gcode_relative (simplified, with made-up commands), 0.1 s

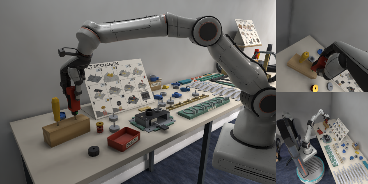R 779 304 189, -1 0 -100, 98 -22 -1, 36, tips 21 36 176, 34 93 178, 9 94 177, -14 57 89, -30 57 80. Base. Camera 121 881 476, 47 -83 -31, -87 -50 1

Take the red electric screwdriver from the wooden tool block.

G91 G1 X0.0 Y0.1 Z3.0 A0.0 B0.0 C0.0 S20.9
M100 (ring) 0.0 0.4 -1.1
